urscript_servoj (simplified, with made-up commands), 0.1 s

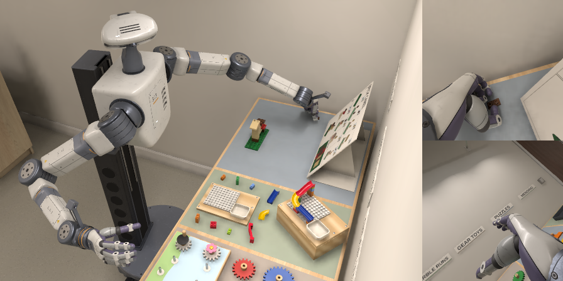R joints -61 17 66 123 6 25 130, 253 -555 328, 93 35 9, 30 -87 39, 96, tips 15 -12 123, 21 106 124, 4 106 125, -13 107 122, -28 104 102. L joints 71 35 -96 38 49 -59 120, 715 518 10, 32 0 -95, -1 -100 0, 13, tips 17 -27 107, 18 -67 108, 6 -43 74, -10 -40 66, -21 -39 60. Torso joints 672. Base. Camera 649 -1125 1206, -21 73 -64, 97 25 -4
right: servoj([-1.0679, 0.2888, 1.1439, 2.1469, 0.1105, 0.4347, 2.2770])
right: rq_move(0)
right: set_thumb([0.015, -0.012, 0.123])
right: set_index([0.021, 0.106, 0.124])
right: set_middle([0.004, 0.106, 0.125])
right: set_ring([-0.013, 0.107, 0.122])
right: set_little([-0.028, 0.104, 0.102])
left: servoj([1.2330, 0.6173, -1.6823, 0.6556, 0.8548, -1.0255, 2.0913])
left: rq_move(221)
left: set_thumb([0.017, -0.027, 0.107])
left: set_index([0.018, -0.067, 0.108])
left: set_middle([0.006, -0.043, 0.074])
left: set_ring([-0.010, -0.040, 0.066])
left: set_little([-0.021, -0.039, 0.060])
set_torso([0.672])
set_base([0.000, 0.000, 0.0000])

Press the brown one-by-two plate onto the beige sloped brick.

right: servoj([-1.0669, 0.2872, 1.1422, 2.1452, 0.1097, 0.4378, 2.2760])
left: servoj([1.2221, 0.5902, -1.7307, 0.6096, 0.8885, -0.9848, 2.1042])
left: rq_move(236)
left: set_thumb([0.018, -0.031, 0.106])
left: set_index([0.018, -0.062, 0.108])
left: set_ring([-0.010, -0.040, 0.067])
set_torso([0.673])
set_base([0.000, 0.000, -0.0005])
